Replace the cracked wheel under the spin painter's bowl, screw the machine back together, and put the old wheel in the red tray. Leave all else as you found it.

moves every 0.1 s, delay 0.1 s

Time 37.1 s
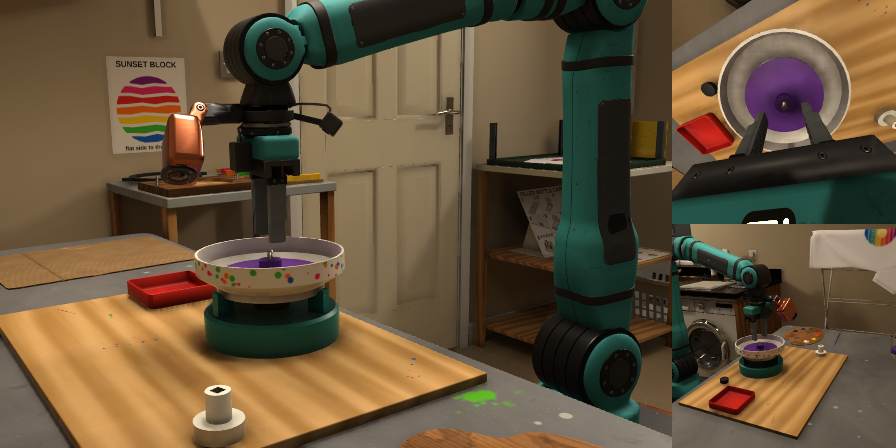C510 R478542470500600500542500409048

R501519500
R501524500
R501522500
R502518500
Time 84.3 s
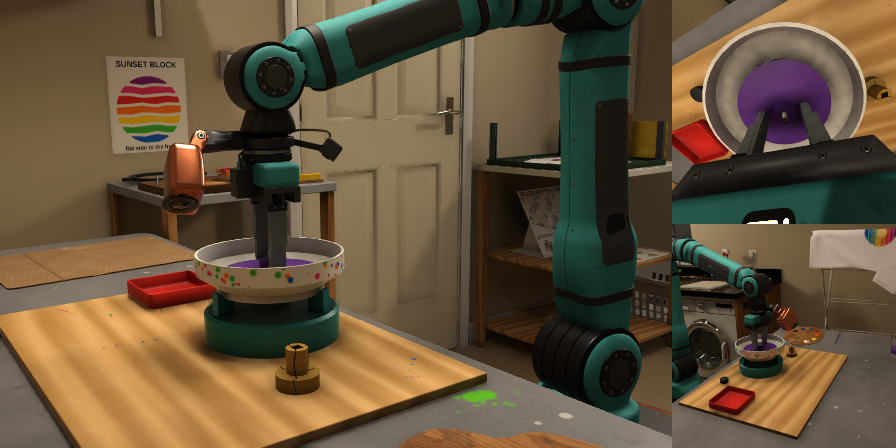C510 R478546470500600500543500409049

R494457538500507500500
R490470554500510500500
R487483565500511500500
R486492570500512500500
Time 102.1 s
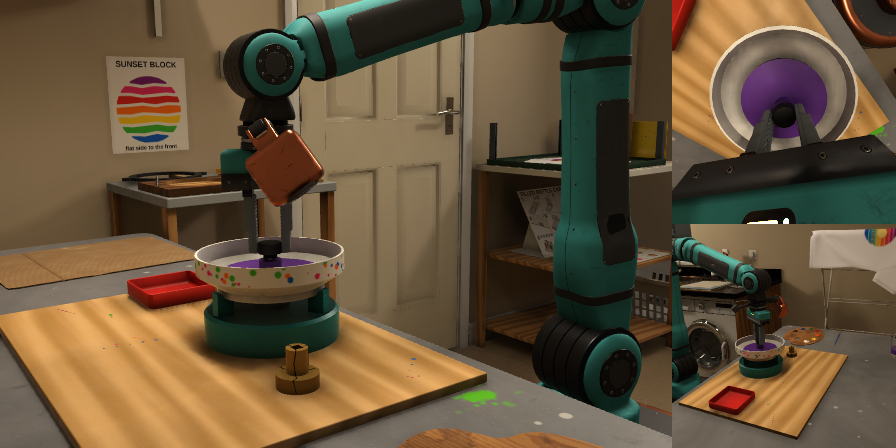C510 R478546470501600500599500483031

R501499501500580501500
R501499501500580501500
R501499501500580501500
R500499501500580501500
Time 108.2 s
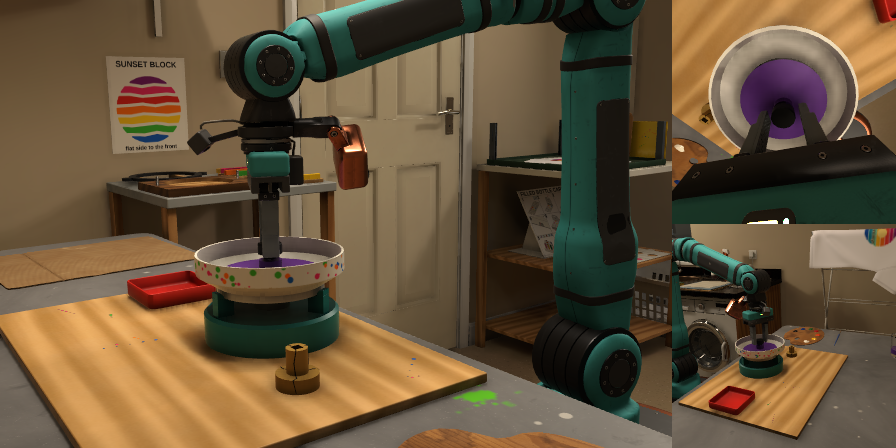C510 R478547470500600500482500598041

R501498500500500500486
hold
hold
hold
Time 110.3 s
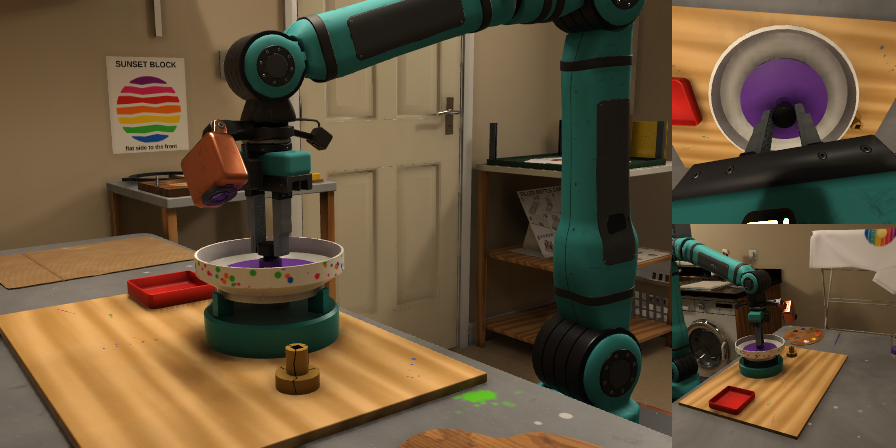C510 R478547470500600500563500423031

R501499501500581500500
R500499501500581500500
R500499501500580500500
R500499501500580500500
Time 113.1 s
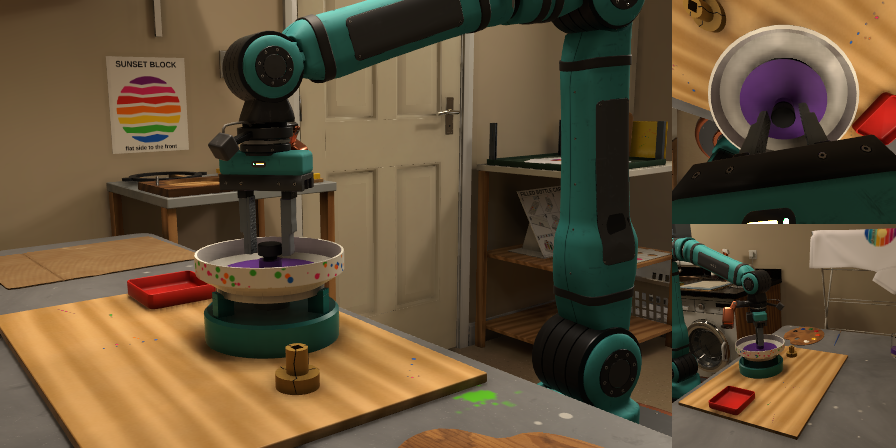C510 R478547470501600500400501508041

R501498501500420501500
R501498500500420500500
R501499500500420500500
R501499500500420500500
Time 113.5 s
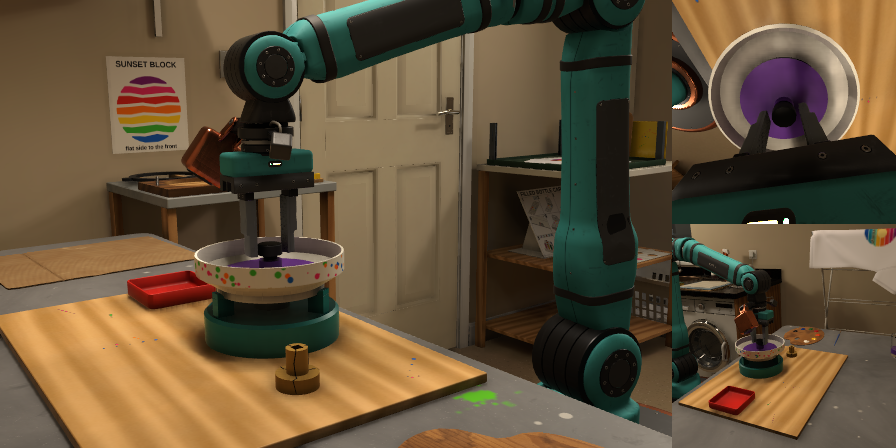C510 R478547470500600500427500432041

R501499500500420500500
R501498501499420500500
R501498500499420500500
R501499501499420500500
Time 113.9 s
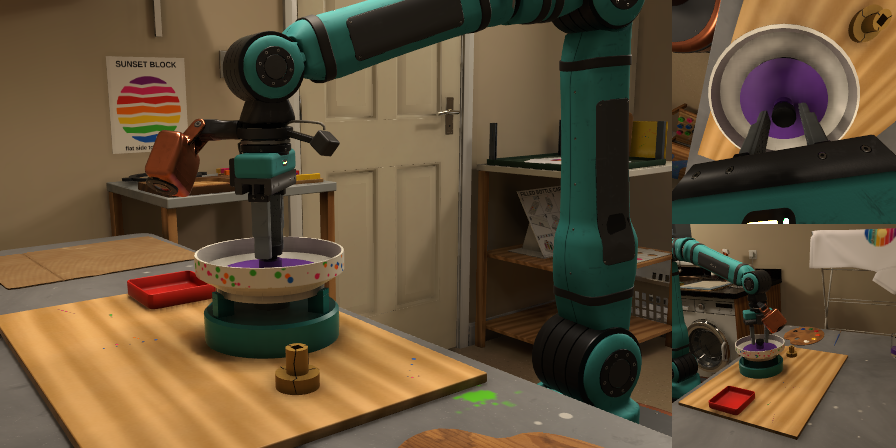C510 R478547470500600500510500401041

R501499500500420500500
R502499500500420500500
R501499500500420500500
R501499500500420500500
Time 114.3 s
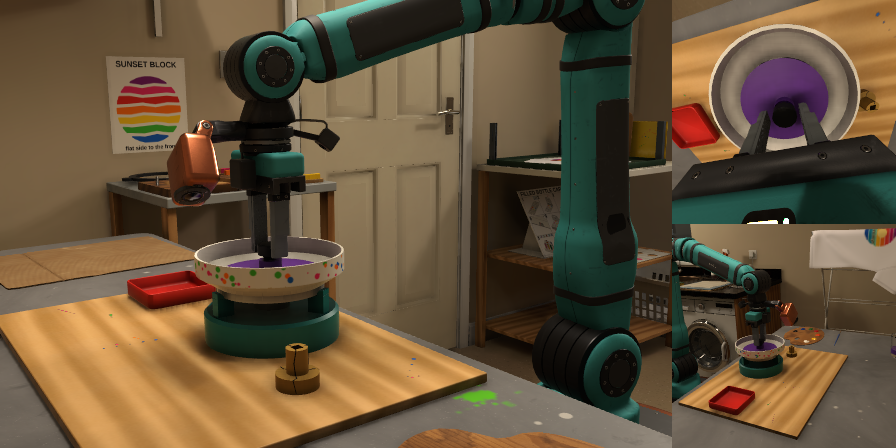C510 R478547470500600500573500432041

R501499501500420500500
R501498501500420500500
R501498501500420500500
R501498500500420499500
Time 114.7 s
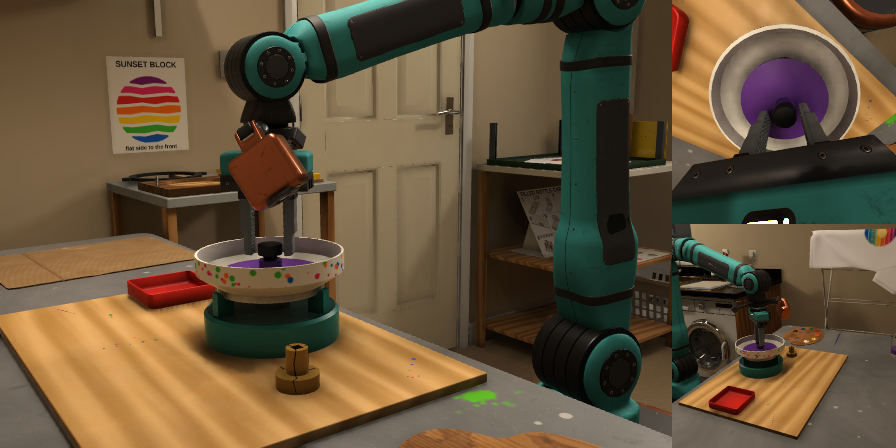C510 R478547470499600500600501508041

R501499500500420499500
R501499500500420499500
R501499500500420500500
R502499500500420500500
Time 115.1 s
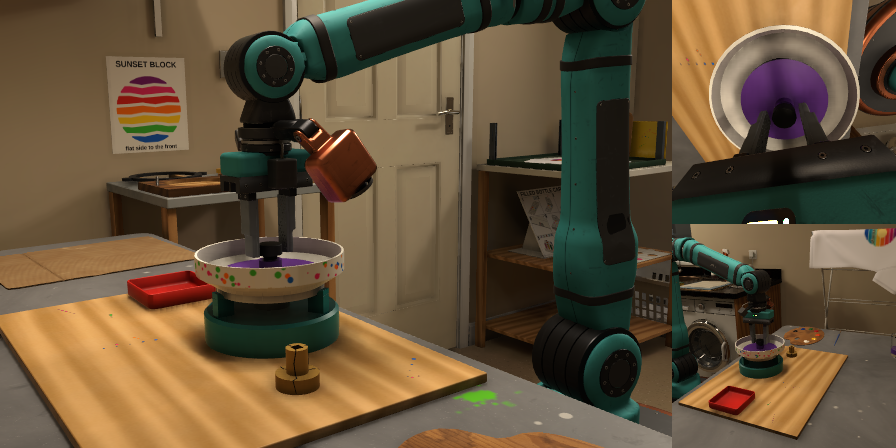C510 R478547470500600500562500578041

R502499500500422500500
R502499500501439500500
R501499500501461500500
hold
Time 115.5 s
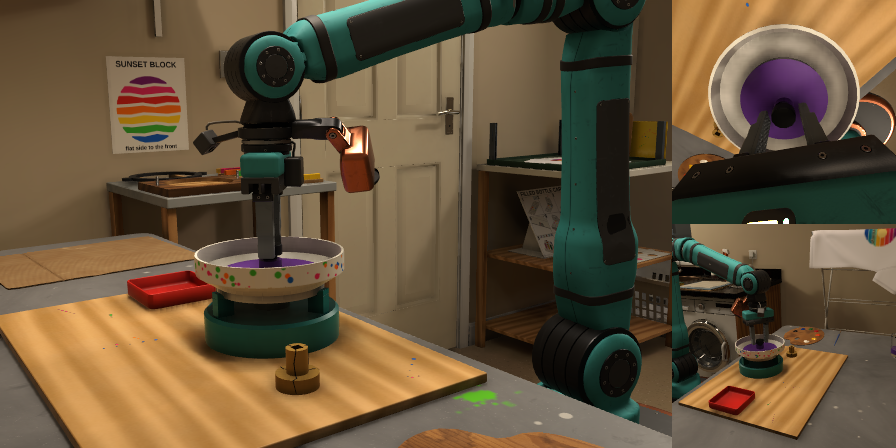C510 R478547470500600500492500600041

hold
hold
hold
R501498501500500500482
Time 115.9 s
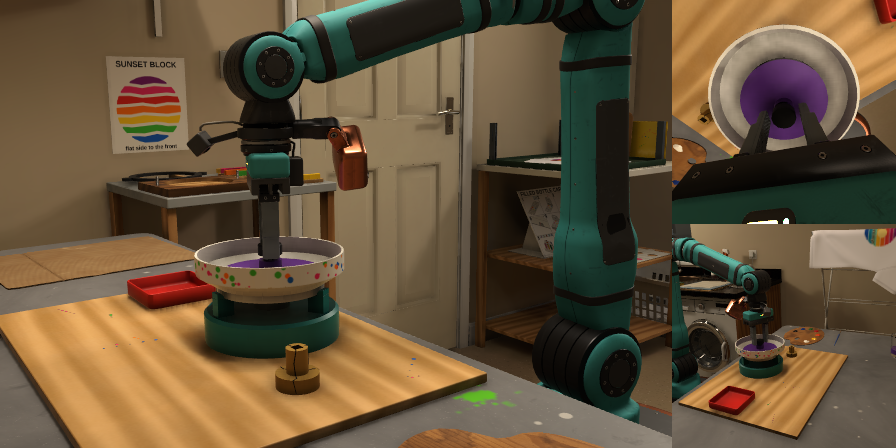C510 R478547470500600500482500598041

hold
hold
hold
R501498501500502500491
R501498501500518500500
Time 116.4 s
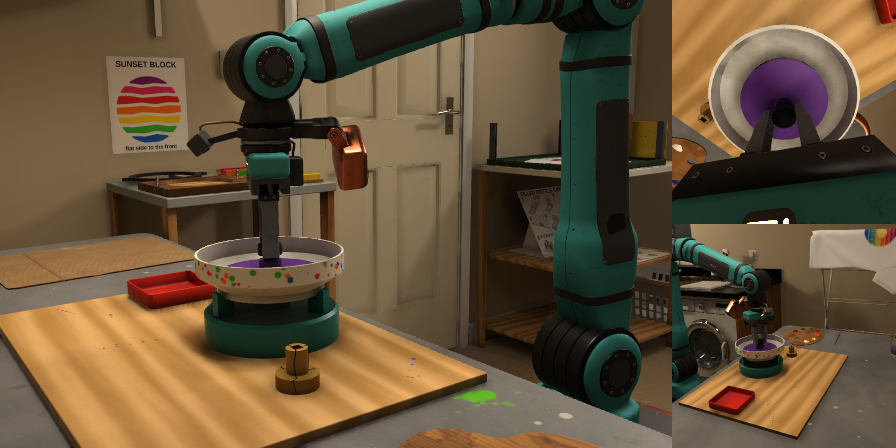C510 R478547470500600500482500598031

R501498501500539501500
R501498501500558501500
R501499501500569501500
R501499501499573500500
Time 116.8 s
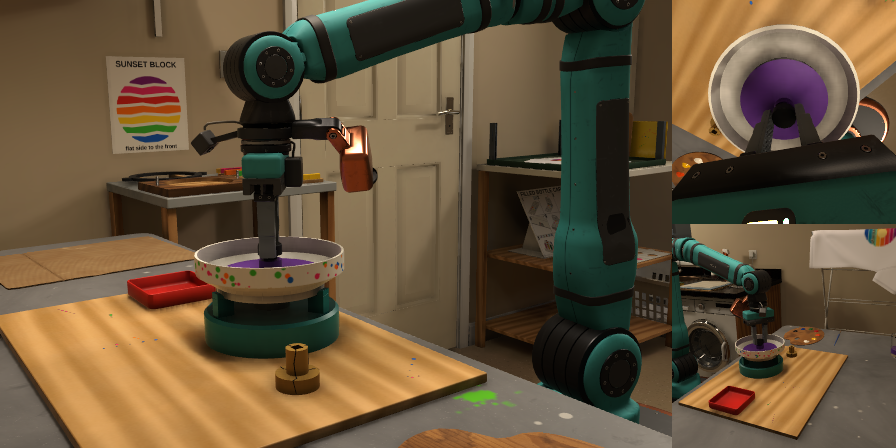C510 R478547470500600500518499598031

R501499501499575501500
R501499501500576501500
R501499501500576501500
R501499501500576501500
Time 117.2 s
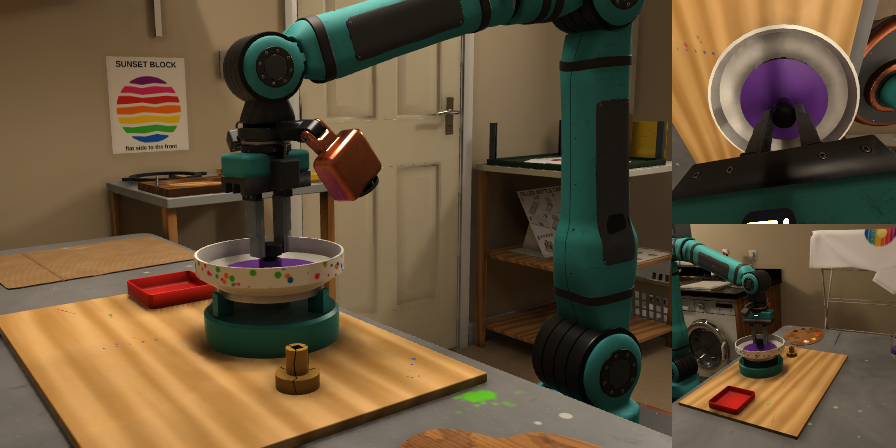C510 R478547470500600500581499559031

R501499501500576501500
R501499501500576501500
R501499501500576501500
R501499501500576501500
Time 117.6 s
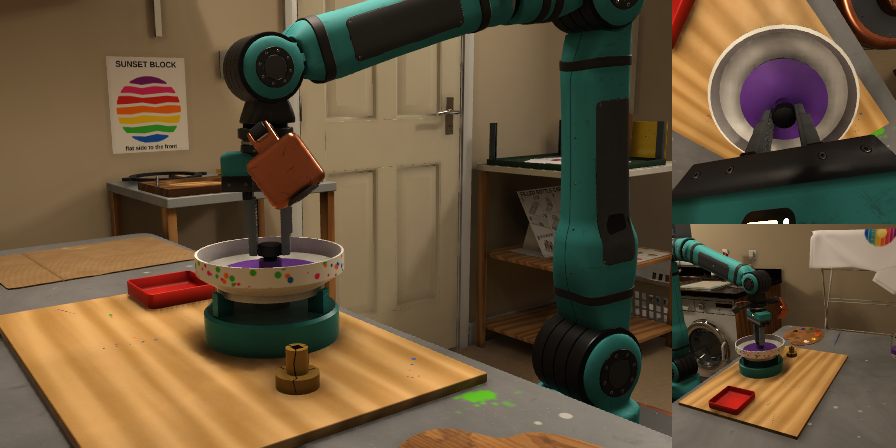C510 R478547470501600500597499476031

R501499501500575501500
R501499501500570501500
R501499501500562501500
R501499501501551501500
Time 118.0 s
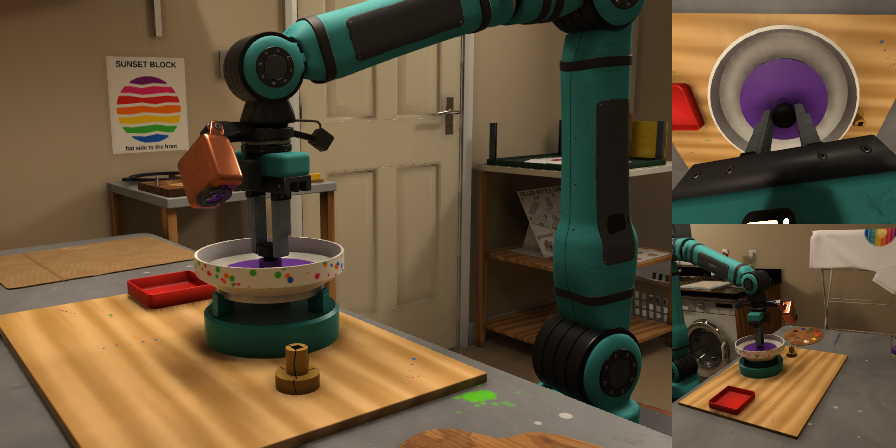C510 R478547470501600500562499422031

R501499501501541501500
R500498501501528501500
R500498501501517501500
R500498501500509500500
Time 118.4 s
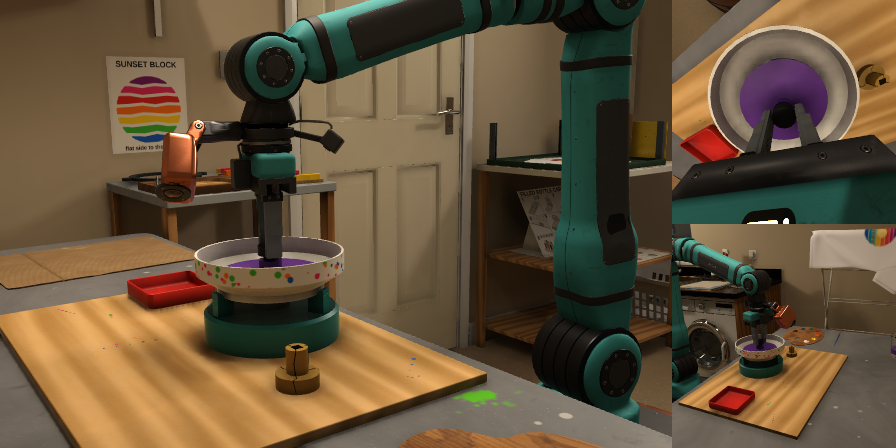C510 R478547470500600500527500404031

hold
hold
hold
R501499500500500500500
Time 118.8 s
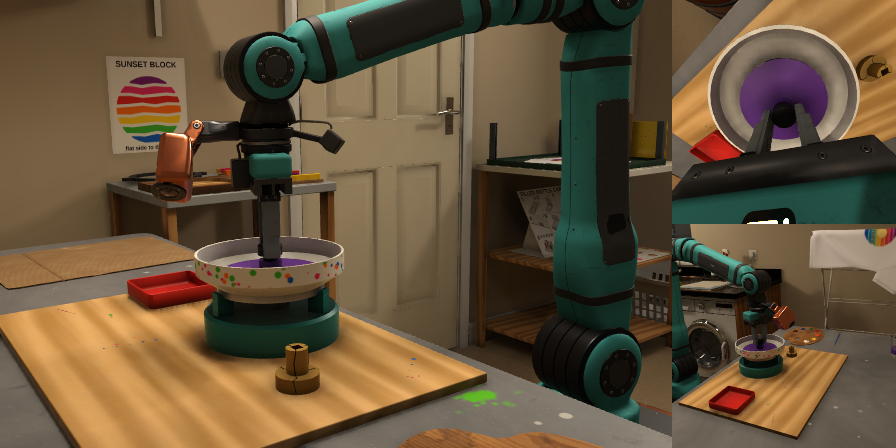C510 R478547470500600500523500403031

hold
hold
hold
R501499501500500500517
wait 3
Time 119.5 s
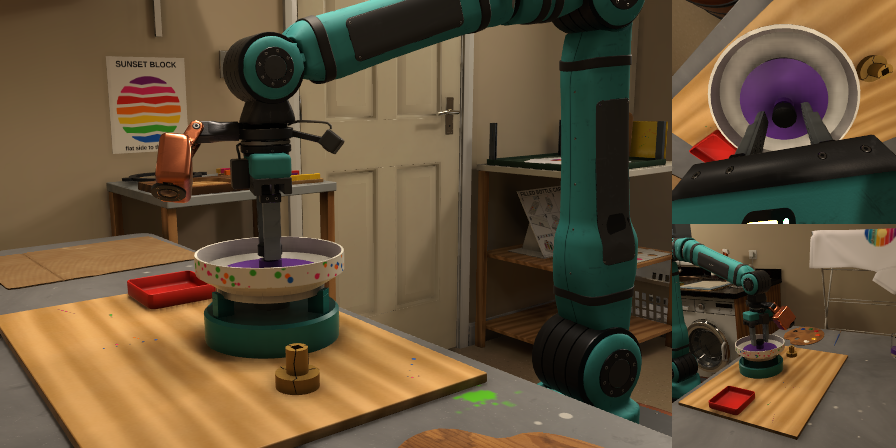C510 R478547470501600500523500403048

hold
R501492500500501501500
R501482500500502501494
R502467494500501501500
R505453485500499500500
R508451469500496500500
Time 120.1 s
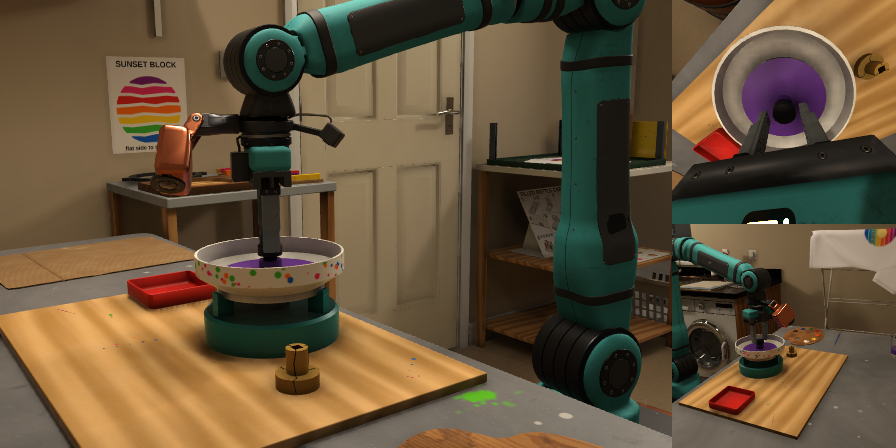C510 R478540468500600500522500402042

R513458453500494500500
R516474440500492500500
R518489432500491500500
R518505430500491500500
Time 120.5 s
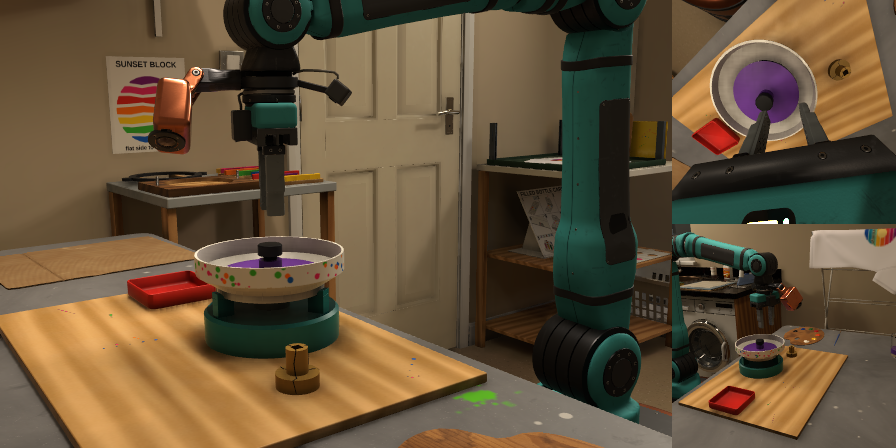C510 R482531456500600500527500404042

R518518430500491500500
R516533437499490500500
R514547447499490500500
R511557461499491500500
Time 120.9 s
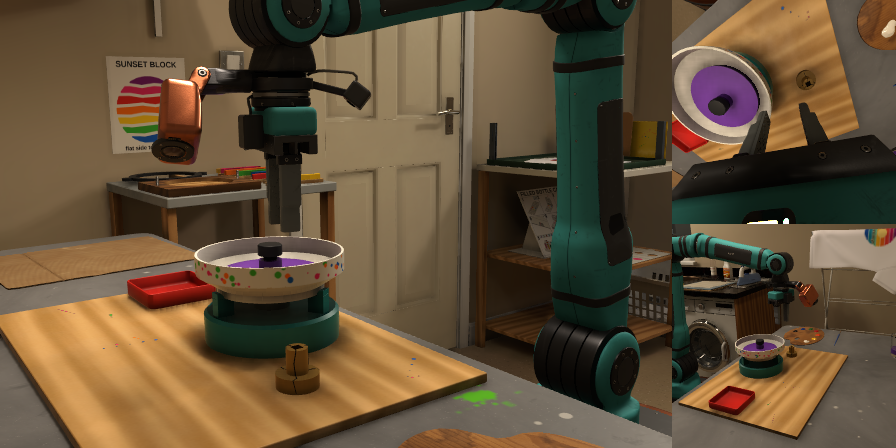C510 R487538434500600501538501407042

R508562474
R505557486
R503546493
R502531498
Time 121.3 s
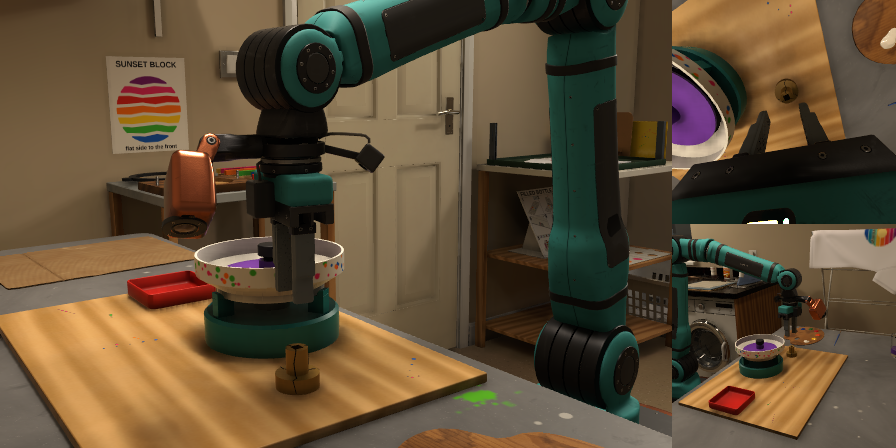C510 R489554427500600500542501409042

hold
hold
hold
R501500500
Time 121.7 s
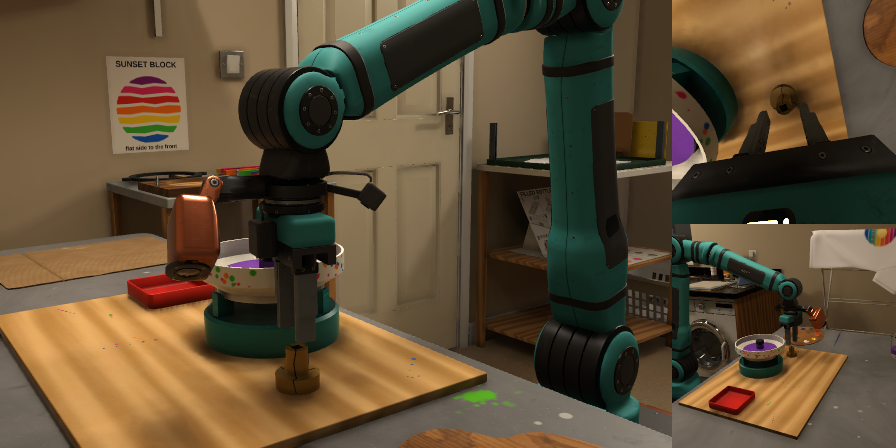C510 R489560427500600500542500409042

hold
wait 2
R501504501
R501510501
R501518501
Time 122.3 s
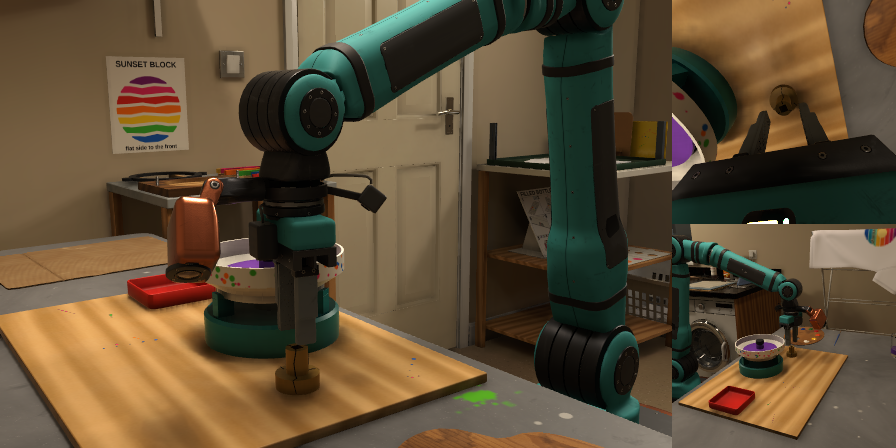C510 R489561427500600500542500409042

R501522500
R501521500
R501517500
hold
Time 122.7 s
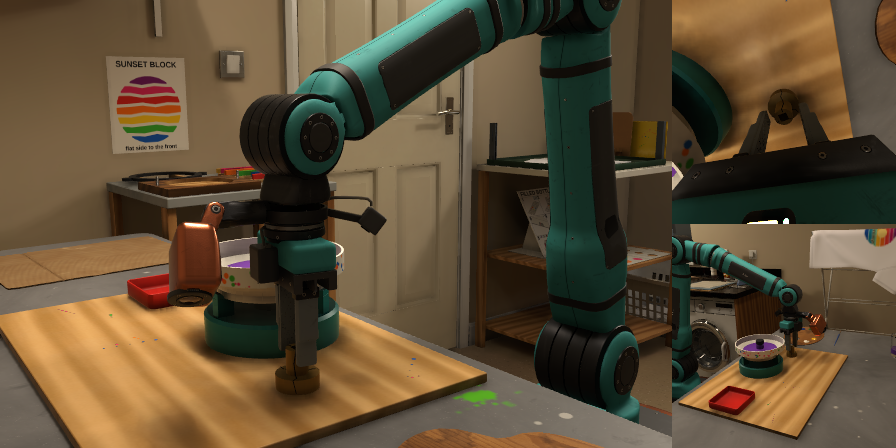C510 R489567427500600500542500409042

R501505501
hold
hold
R501499500500500500476
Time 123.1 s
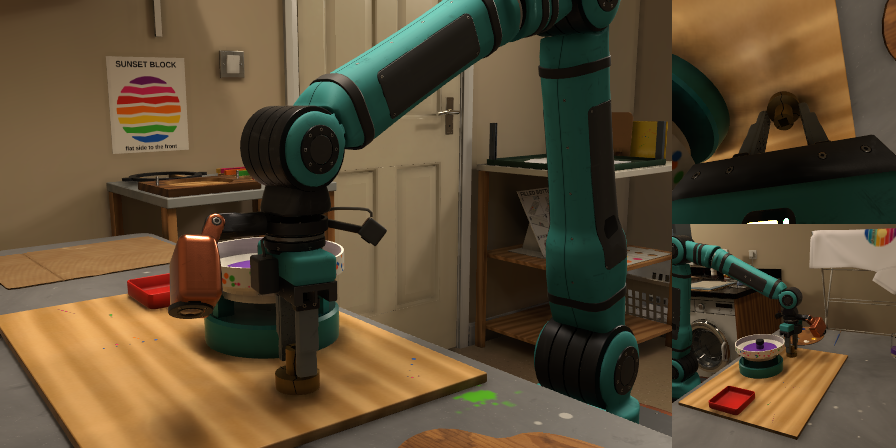C510 R489569427500600500542500409042

hold
hold
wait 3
R501488501
R501476501
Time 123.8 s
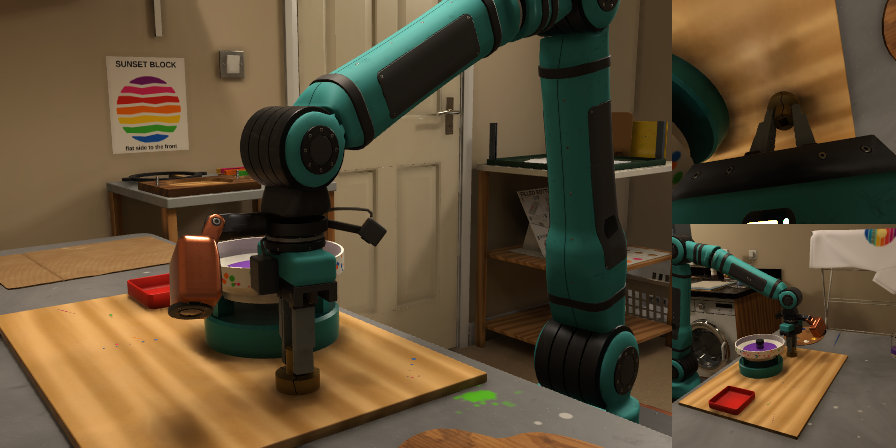C510 R489569427500600500542500409023

R500456501
R500441501
R498430503
R496427509
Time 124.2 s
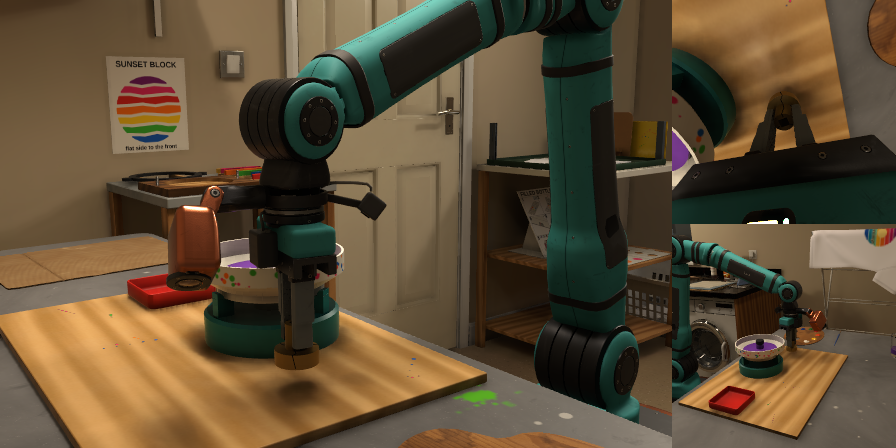C510 R489557427500600500542500409023

R487437524
R478452540
R469471554
R464484562
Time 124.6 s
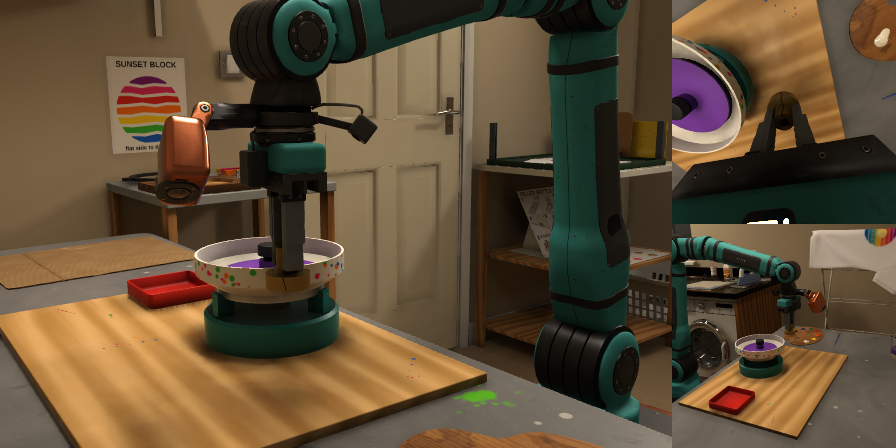C510 R485539434500600500542500409023

R462493566
R461497568
R461499569
R460500569
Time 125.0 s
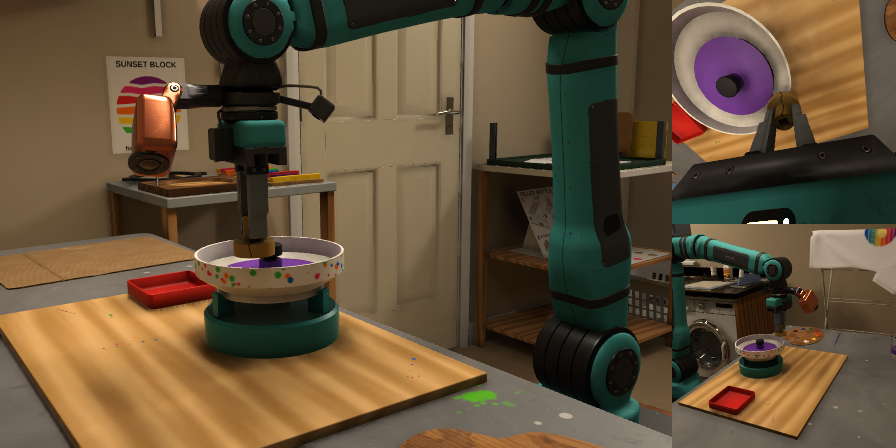C510 R473537453500600499542499409023

R460500569
R460500569
R461499569
R461499568
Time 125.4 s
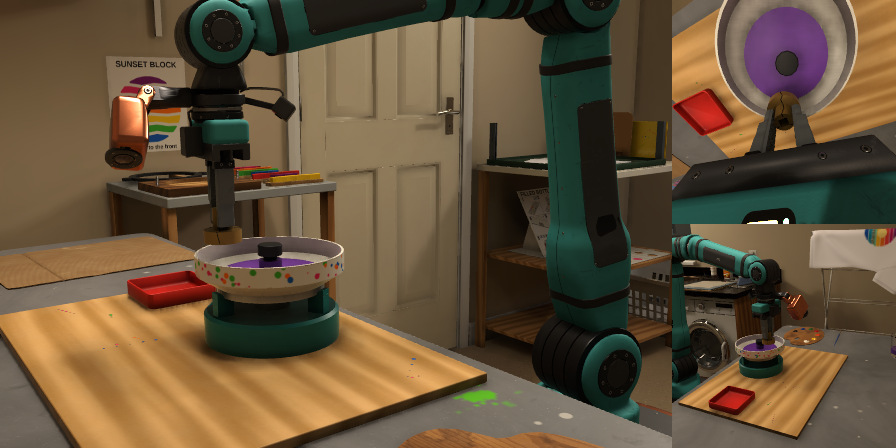C510 R461537472500600499542499409023

R460499568
R460500568
R460502568
R461506568
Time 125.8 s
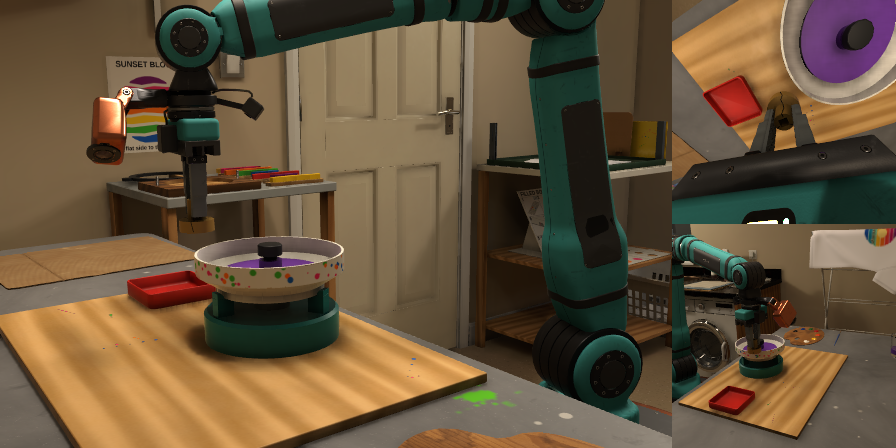C510 R448537492500600499542499409023

R464519563
R468532556
R476547543
R484554530
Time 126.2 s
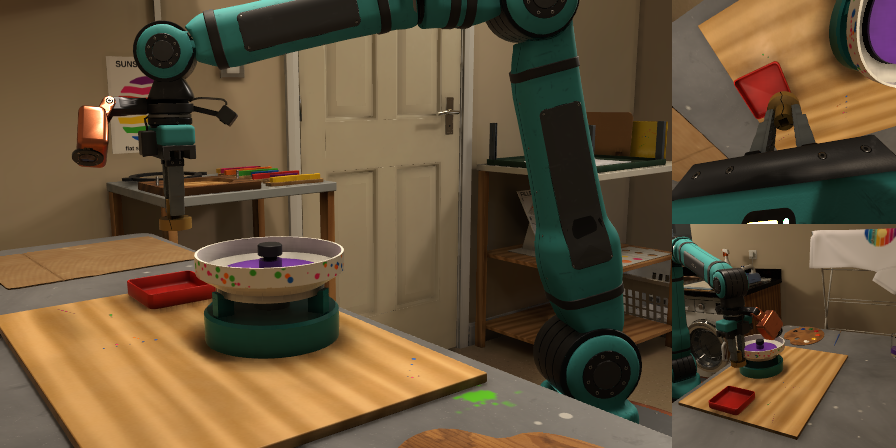C510 R436544512500600499542499409023

R492550517
R497539508
R500524503
hold
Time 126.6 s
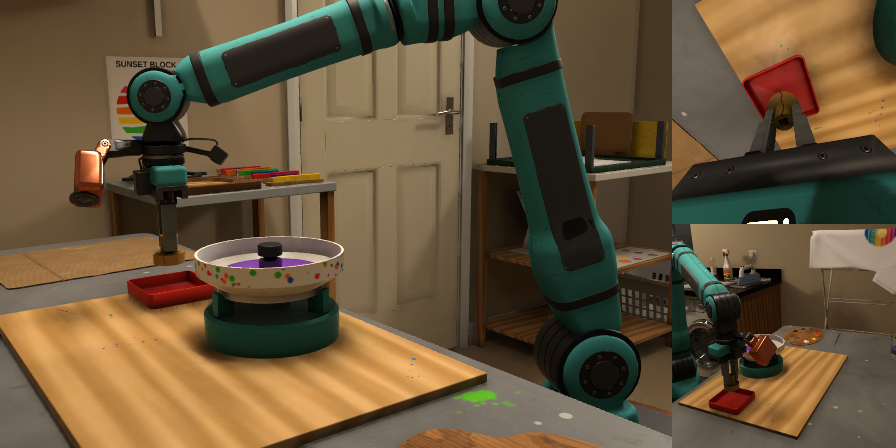C510 R434557516500600500542500409023

hold
hold
hold
R501504500
R501510500
